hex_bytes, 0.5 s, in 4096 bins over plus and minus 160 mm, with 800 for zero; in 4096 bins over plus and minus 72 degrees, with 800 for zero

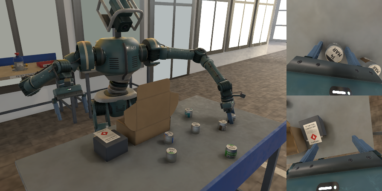R -303 398 836, 23 93 -29, -77 -1 -64, 110. L 534 577 1139, 30 94 -16, -50 1 -87, 72. Base. Camera 596, 0 35 94, 100 0 0

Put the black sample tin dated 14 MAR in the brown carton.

800800800800800800000802802800800800800B9E800800800
